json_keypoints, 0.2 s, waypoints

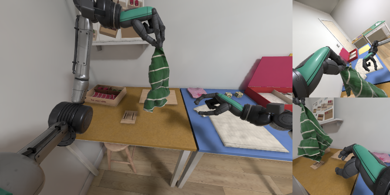R 533 -117 195, 1 83 -55, 88 25 40, 34, tips 15 22 124, 24 71 125, 6 71 125, -10 40 66, -22 39 60. L 533 70 446, 22 -55 -80, -23 77 -59, 0, tips 14 -40 125, 23 -45 124, 5 -49 126, -10 -43 56, -22 -42 51. Base. Head 14 26. Camera 165 22 491, 78 22 -58, 24 -97 -4
{"right": {"points": [531.0, -217.2, 261.8, 509.1, -124.1, 184.6, 556.4, -110.5, 206.2], "thumb": [15.2, 22.5, 124.1], "index": [23.8, 71.3, 125.2], "middle": [6.5, 71.1, 125.0], "ring": [-10.1, 40.0, 66.0], "little": [-21.7, 38.9, 59.5]}, "left": {"points": [506.3, 135.7, 542.3, 530.9, 77.4, 439.8, 535.4, 62.0, 451.7], "thumb": [13.7, -39.9, 125.0], "index": [22.8, -45.2, 123.9], "middle": [5.1, -49.1, 125.9], "ring": [-10.0, -42.6, 56.0], "little": [-21.7, -41.8, 50.9]}, "base": [0.0, 0.0, 0.000], "head": [0.245, 0.458]}

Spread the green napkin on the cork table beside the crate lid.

{"right": {"points": [537.6, -213.7, 247.4, 504.4, -112.7, 185.5, 554.1, -100.6, 201.9], "thumb": [15.4, 22.4, 124.1], "index": [23.8, 71.4, 125.2], "middle": [6.5, 71.1, 124.9], "ring": [-10.2, 40.0, 66.0], "little": [-21.1, 39.0, 58.8]}, "left": {"points": [512.4, 133.1, 542.7, 527.9, 69.8, 441.5, 529.3, 54.0, 453.6], "thumb": [18.5, -68.9, 111.7], "index": [19.1, -34.5, 118.8], "middle": [4.9, -35.5, 117.7], "ring": [-10.5, -42.3, 56.2], "little": [-21.3, -41.8, 50.8]}, "base": [0.1, 0.0, 0.000]}
